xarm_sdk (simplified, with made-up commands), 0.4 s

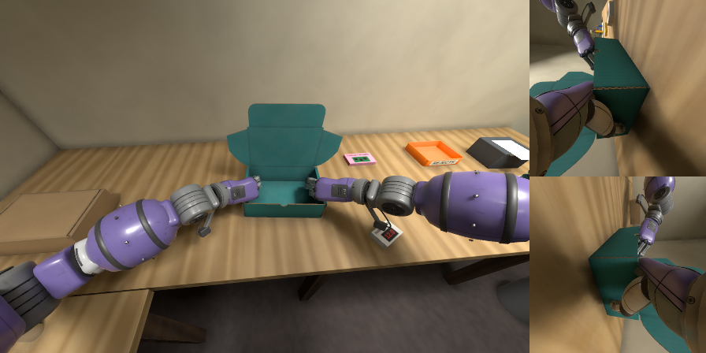R 533 -169 33, 75 9 -65, -6 100 7, 6, tips 15 36 123, 21 57 125, 4 58 124, -13 58 122. L 539 55 31, 78 0 -62, -8 99 -9, 5, tips 14 -36 125, 21 -55 125, 4 -58 126, -13 -60 122. Base. Head 0 46. Camera 163 0 474, 69 0 -72, 0 -100 0
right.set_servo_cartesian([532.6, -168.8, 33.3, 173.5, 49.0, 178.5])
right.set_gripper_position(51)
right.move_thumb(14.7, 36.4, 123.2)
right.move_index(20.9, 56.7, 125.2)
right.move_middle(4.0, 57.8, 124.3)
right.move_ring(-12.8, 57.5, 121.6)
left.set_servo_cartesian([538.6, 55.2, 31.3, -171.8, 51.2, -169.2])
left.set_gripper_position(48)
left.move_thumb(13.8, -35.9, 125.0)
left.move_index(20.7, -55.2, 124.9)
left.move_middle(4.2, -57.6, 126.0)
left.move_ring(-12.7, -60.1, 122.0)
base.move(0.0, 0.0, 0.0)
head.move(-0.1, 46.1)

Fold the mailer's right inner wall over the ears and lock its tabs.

right.set_servo_cartesian([528.3, -166.7, 51.0, 173.8, 45.3, 179.1])
right.set_gripper_position(102)
right.move_thumb(14.6, 33.1, 123.3)
right.move_index(20.5, 59.9, 125.1)
right.move_middle(4.0, 60.7, 124.3)
right.move_ring(-12.8, 60.6, 121.8)
left.set_servo_cartesian([538.2, 56.5, 37.2, -172.8, 50.1, -174.1])
left.set_gripper_position(97)
left.move_thumb(13.7, -32.9, 125.3)
left.move_index(20.7, -58.7, 125.3)
left.move_middle(4.2, -60.9, 126.2)
left.move_ring(-13.0, -63.0, 122.0)
base.move(0.1, 0.0, 0.0)
head.move(0.0, 46.1)
